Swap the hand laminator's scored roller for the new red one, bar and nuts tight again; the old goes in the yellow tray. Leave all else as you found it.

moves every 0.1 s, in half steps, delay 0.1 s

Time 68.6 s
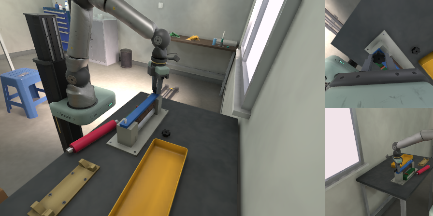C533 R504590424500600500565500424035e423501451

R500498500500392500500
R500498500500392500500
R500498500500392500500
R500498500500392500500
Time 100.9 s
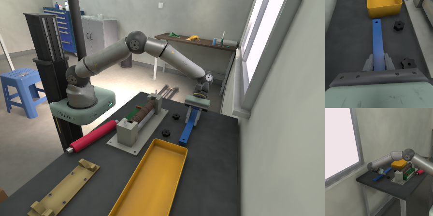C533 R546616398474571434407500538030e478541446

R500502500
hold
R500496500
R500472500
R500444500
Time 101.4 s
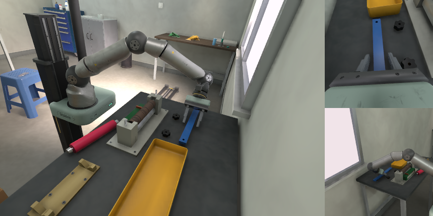C533 R546616398474571434407500538054e478541446

R500420500
R498406501
R487400498
R470406497
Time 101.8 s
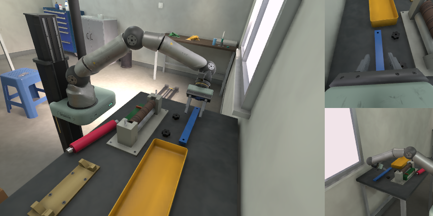C533 R546597398474571434407500537054e473534446

R445426492502500499500
R421448490504500499500
R405472486504500499500
R401490487504500499500
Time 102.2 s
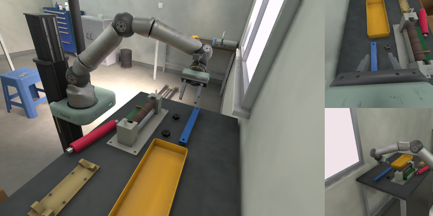C533 R532582396475572436407501537054e457518446

R400500488506502498500
R398500489
R398500489504500501500
R401504487506500500500
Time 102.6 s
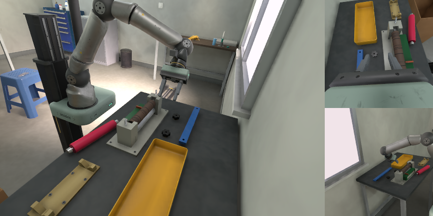C533 R509582394475574438407501537054e438507447

R412526488
R427550490504502499500
R460572494
R487580498
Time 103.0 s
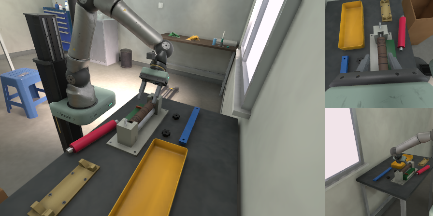C533 R491590392476577440407500538054e429503448

R501568502
R501544502
R500524500
hold
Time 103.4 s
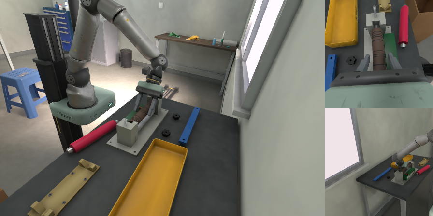C533 R491603392476577441408500538054e434505447

hold
R500498500500500500460
R500500500500500500460
R500500500500500500460
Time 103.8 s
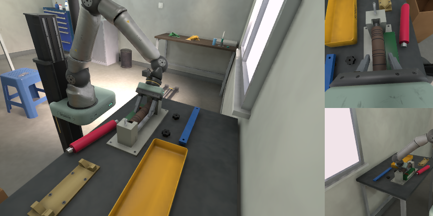C533 R491603392476577441408500538045e434505447

R500500500500500500490
R500500500500500500490
R500500500500500500490
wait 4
R500482500
R500462500
R500442500
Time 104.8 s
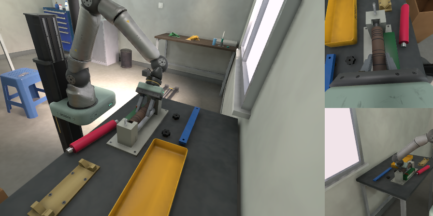C533 R491601392476577441407500538037e432505447

R503430501
R503424497
R503428489
R507438464
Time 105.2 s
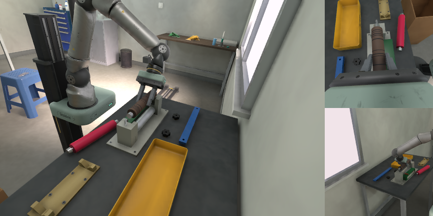C533 R491586391476577441407500538037e426502449

R516452438498498501500
R520474418
R521492407500498500500
R523500402500496500500
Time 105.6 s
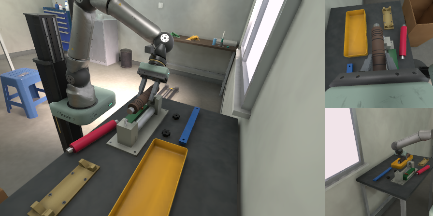C533 R494578379476577441407500537037e429503446

R523502402
R523502402497498499500
R523500402497498499500
R523502402
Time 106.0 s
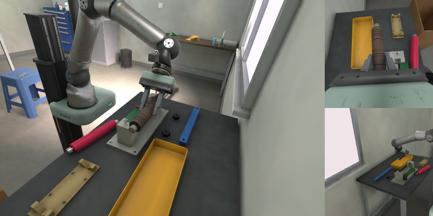C533 R499578354477577440406500535037e439510434

R524506404500496500500
R523518407
R522532411
R521552422
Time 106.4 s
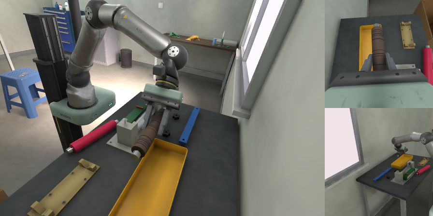C533 R504582333478577440406499534037e448520422

R517562434
R514558451497498499500
R509546468
R506524486
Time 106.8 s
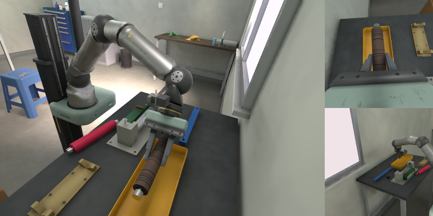C533 R506593320478577440406499533037e453527415

R503508497
R501498502
hold
R499502503
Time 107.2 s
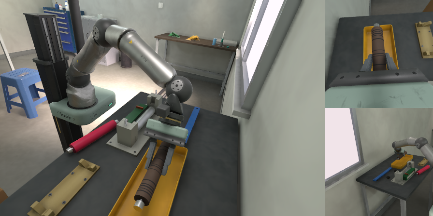C533 R507597318479577439406500533037e455529413

R499522503
R500546500
R500566500
R501568502
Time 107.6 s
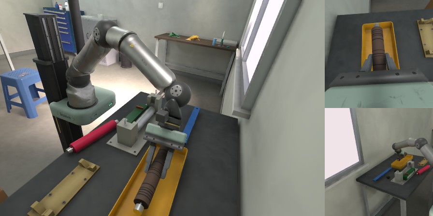C533 R507603318479577439406500533037e456531413

R501554502
R501534502
R501514502500502500500
R501502502
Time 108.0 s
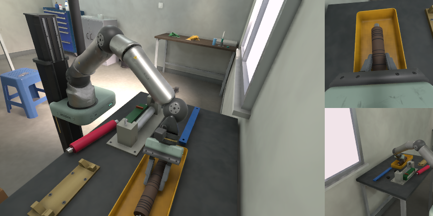C533 R507615318479576439406500533037e459535411

R501502502500500500500
hold
R500504500500500500514
hold
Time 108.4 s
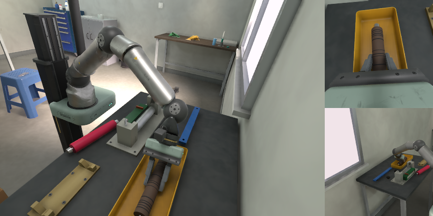C533 R507615318479577439406500534050e459535411

hold
hold
R500494500
R500470500
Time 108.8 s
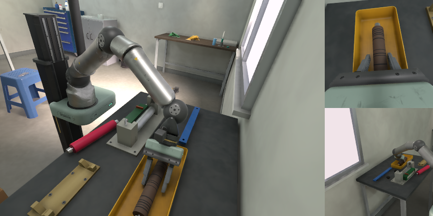C533 R507616318478576439406500534051e459535411

R498442501
R489420506
R479410513502502499503
R457420529502506499500
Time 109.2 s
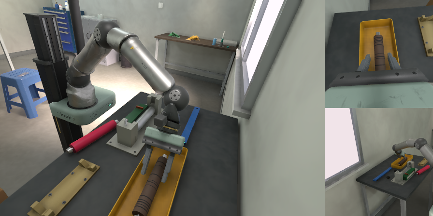C533 R505599320478577440406501534053e454528414

R434444542502508499503
R420470553504508499500
R413488557504510499504
R409498558504512499500
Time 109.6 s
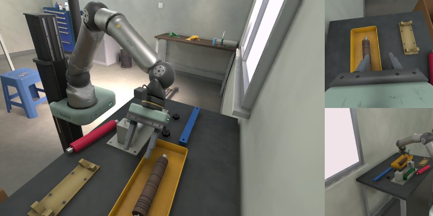C533 R491591329476578442408501539060e445517421

R409500558504512499500
R409500558504510501500
R409500558504510501506
R409500558504512499500
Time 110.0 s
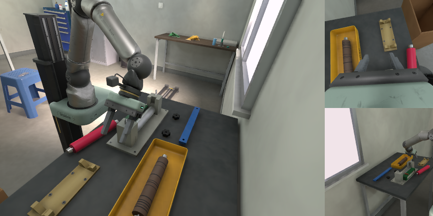C533 R471591343472580446411500546066e431507432

R409500558504512499503
R409498558504510499500
R415500555504510499500
R437514541504508501500
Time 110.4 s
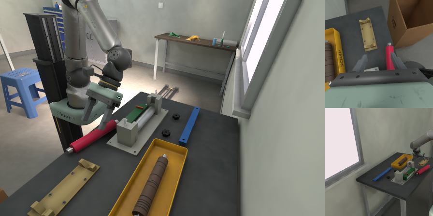C533 R449591358469581451416501554069e413500445

R462526525503506501500
R483520512
hold
R500500500
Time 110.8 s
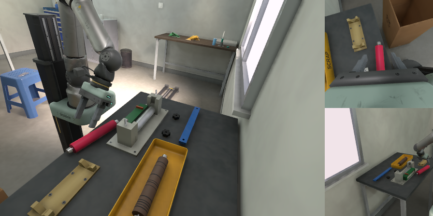C533 R444595361468582452417500556069e410499446

hold
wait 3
R507526510500500500492
R516554522500500500483
R518574530
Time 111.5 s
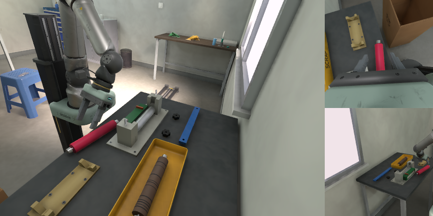C533 R445598363468582452417500556052e411500446

R517582528
R512570517
R504548507
R499524503
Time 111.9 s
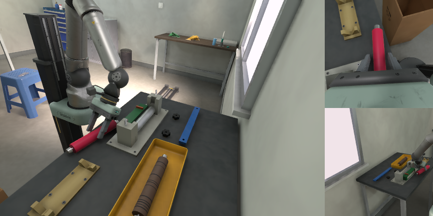C533 R448615367468582452417500556052e422502440

hold
R500500500
R500500500500500500460
R500500500500500500460
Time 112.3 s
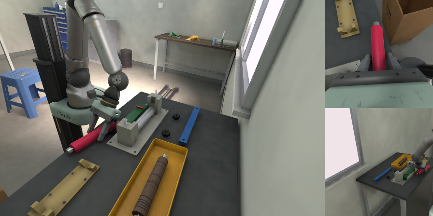C533 R448616368468582452417500556038e422503440

R500500500500500500462
hold
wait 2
R500478500
R500454500
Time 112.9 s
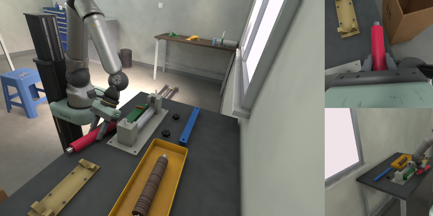C533 R448616368467582452417500556037e423503439

R500426500
R503406501500498500500
R505394503
R513396506500498500500
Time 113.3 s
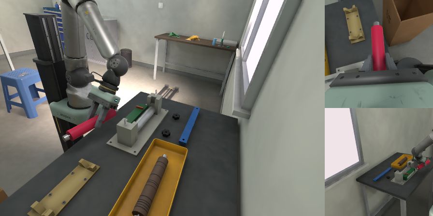C533 R448595368468582452417500555037e410499448

R533406519502494499500
R554422531502490499500
R575452543500490500500
R588478552502490499500
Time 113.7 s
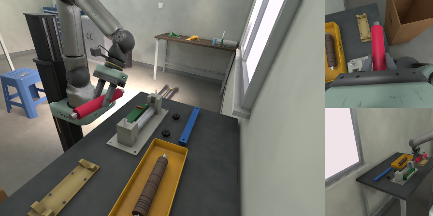C533 R457580373471583452414500551037e406498451

R593492554502488499500
R592498552501488497500
R590504553501488497500
R585512550502488499500
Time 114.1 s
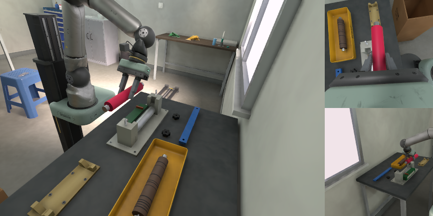C533 R478578384476584451410500543037e413499450

R567532539502492499500
R544550526502494499500
R521554514
R508546506
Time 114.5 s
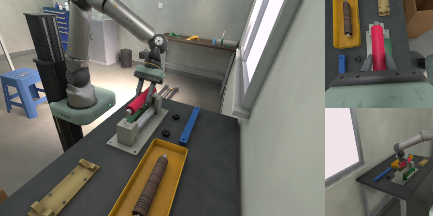C533 R491588392479584450407499538037e424502447

R503528501
hold
hold
hold
hold
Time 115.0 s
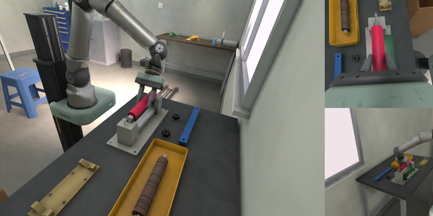C533 R491592392480585451407500538037e426503447

R500500500
R500504500
R498508501
R498508501
R499508498
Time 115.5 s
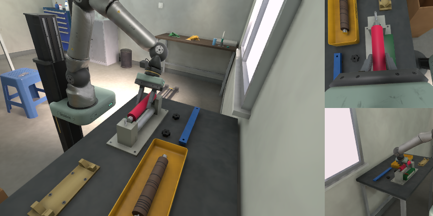C533 R491594392480585451407500538037e427503446

R499506496
R499510498498500501500
R500514500496500501500
R500510500
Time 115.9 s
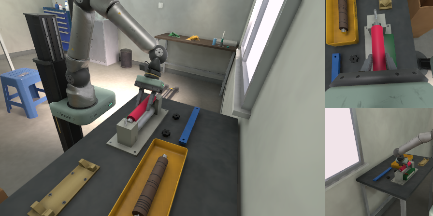C533 R491596392479584450407500538037e428503446

hold
hold
hold
R500510500496500501500
R501524502492500502500
